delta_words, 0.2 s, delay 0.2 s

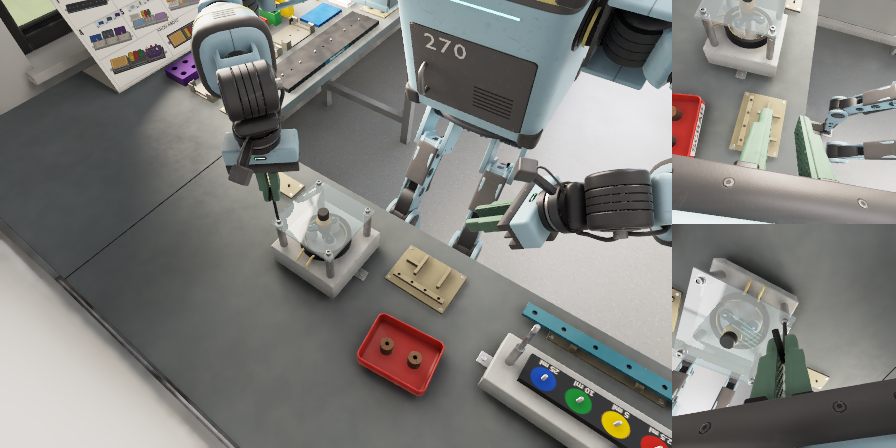R -129 566 493, 0 100 0, -100 0 -4, 5. L 215 571 433, -56 71 43, 61 0 79, 24. Base. Camera 781, -3 80 60, 100 3 0

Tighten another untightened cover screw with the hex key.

R right 38 up 18 near 31 cw 8 close 5 L tipaway 0 B500500500
